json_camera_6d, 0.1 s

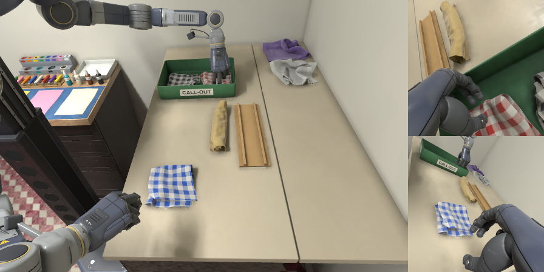R -179 186 572, 19 43 88, 53 -80 27, 38, tips 15 20 124, 24 73 126, 7 73 125, -10 40 66, -21 39 60. L 52 -245 1089, 5 50 86, -11 -86 50, 22, tips 15 -28 124, 24 -66 125, 6 -66 125, -10 -41 65, -22 -39 60. Base. Camera 641, -7 -72 -70
{"right": {"position": [-0.179, 0.186, 0.572], "rotation": [-0.827, -0.414, 0.379, 0.528, -0.804, 0.274], "gripper": 0.038, "thumb": [0.015, 0.020, 0.124], "index": [0.024, 0.073, 0.126], "middle": [0.007, 0.073, 0.125], "ring": [-0.010, 0.040, 0.066], "little": [-0.021, 0.039, 0.060]}, "left": {"position": [0.052, -0.245, 1.089], "rotation": [-0.993, 0.121, -0.015, -0.112, -0.856, 0.505], "gripper": 0.022, "thumb": [0.015, -0.028, 0.124], "index": [0.024, -0.066, 0.125], "middle": [0.006, -0.066, 0.125], "ring": [-0.010, -0.041, 0.065], "little": [-0.022, -0.039, 0.060]}, "base": [0.000, 0.000, 0.000]}

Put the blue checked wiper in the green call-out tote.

{"right": {"position": [-0.179, 0.186, 0.572], "rotation": [-0.827, -0.414, 0.379, 0.528, -0.804, 0.274], "gripper": 0.038, "thumb": [0.015, 0.020, 0.124], "index": [0.024, 0.073, 0.126], "middle": [0.006, 0.074, 0.125], "ring": [-0.010, 0.040, 0.066], "little": [-0.021, 0.039, 0.060]}, "left": {"position": [0.051, -0.247, 1.085], "rotation": [-0.993, 0.119, -0.017, -0.111, -0.847, 0.520], "gripper": 0.022, "thumb": [0.015, -0.027, 0.124], "index": [0.024, -0.065, 0.126], "middle": [0.006, -0.065, 0.125], "ring": [-0.010, -0.041, 0.066], "little": [-0.021, -0.039, 0.059]}, "base": [0.000, 0.000, 0.000]}
